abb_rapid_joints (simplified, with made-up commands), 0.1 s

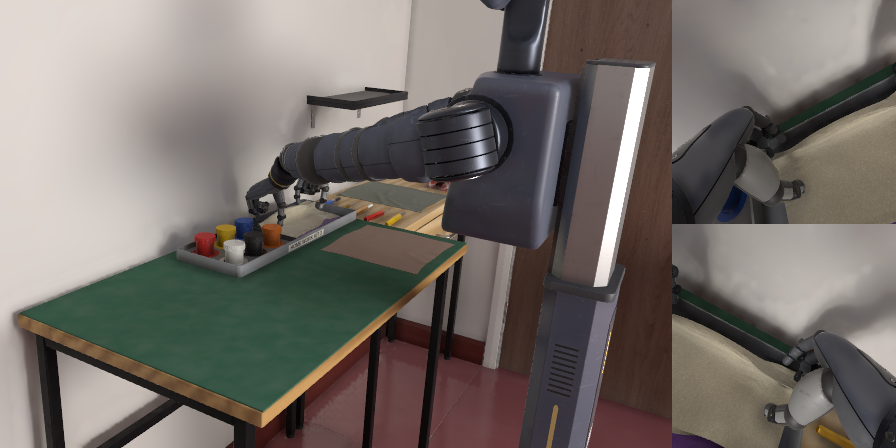R joints 82 54 -105 70 -90 27 -157, 670 -365 35, 3 20 -98, 100 -1 3, 37, tips 15 11 124, 15 83 125, 6 43 74, -10 40 65, -22 40 58. L joints 73 -17 -91 34 46 -49 70, 677 -175 35, 3 -20 -98, -100 0 -4, 37, tips 15 -10 124, 15 -81 126, 6 -43 73, -10 -40 65, -22 -40 57. Torso joints 653. Base. Camera -226 1129 541, 45 -84 -31, -87 -49 5
T_ROB_R: MoveAbsJ [81.6,53.5,-105.3,69.7,-90.5,27.4,-157.0], v10, fine, tool0;
T_ROB_R: g_MoveTo 37.4;
T_ROB_R: Set_thumb [14.7,10.9,124.2];
T_ROB_R: Set_index [14.9,83.4,125.3];
T_ROB_R: Set_middle [6.2,43.4,73.8];
T_ROB_R: Set_ring [-9.9,40.2,65.1];
T_ROB_R: Set_little [-21.5,39.7,57.7];
T_ROB_L: MoveAbsJ [73.0,-17.2,-90.8,33.7,46.0,-49.3,70.3], v10, fine, tool0;
T_ROB_L: g_MoveTo 36.8;
T_ROB_L: Set_thumb [15.0,-10.2,124.3];
T_ROB_L: Set_index [15.1,-80.6,125.7];
T_ROB_L: Set_middle [6.4,-43.3,72.6];
T_ROB_L: Set_ring [-9.6,-39.9,65.2];
T_ROB_L: Set_little [-21.6,-40.0,57.1];
Set_torso [652.6];
Set_base [0.0,0.0,0.0];

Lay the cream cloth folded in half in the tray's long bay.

T_ROB_R: MoveAbsJ [81.5,53.4,-105.3,69.6,-90.3,27.4,-157.2], v10, fine, tool0;
T_ROB_R: g_MoveTo 38.2;
T_ROB_R: Set_thumb [14.8,10.4,124.2];
T_ROB_R: Set_index [14.9,82.9,125.3];
T_ROB_R: Set_middle [6.3,43.5,73.9];
T_ROB_R: Set_ring [-9.9,40.6,65.3];
T_ROB_R: Set_little [-21.8,39.6,59.3];
T_ROB_L: MoveAbsJ [73.0,-17.4,-90.8,33.2,46.1,-49.1,69.9], v20, fine, tool0;
T_ROB_L: g_MoveTo 39.9;
T_ROB_L: Set_thumb [15.0,-10.0,124.2];
T_ROB_L: Set_index [15.3,-86.6,125.4];
T_ROB_L: Set_middle [6.2,-43.5,74.0];
T_ROB_L: Set_ring [-9.6,-40.1,66.3];
T_ROB_L: Set_little [-20.8,-39.9,58.9];
